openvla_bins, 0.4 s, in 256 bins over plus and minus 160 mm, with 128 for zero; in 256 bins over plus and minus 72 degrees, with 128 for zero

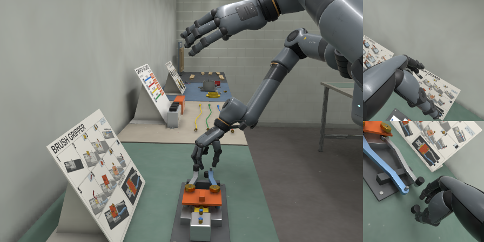R 95 156 1297, 1 97 24, -96 8 -27, 33, tips 17 22 124, 26 72 125, 6 72 125, -13 40 67. L 61 -194 828, -48 37 79, 80 -18 57, 96, tips 17 13 122, 29 -106 123, 6 -107 125, -18 -107 121. Base. Camera 505, 0 -97 -23

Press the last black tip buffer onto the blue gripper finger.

129 142 130 128 128 128 87 128 128 128 128 128 128 128 128 128 128 128 128 128 128 128 128 128 128 255 128 128 128 128 128 128 128 128 128 128 128 128 128 128 128
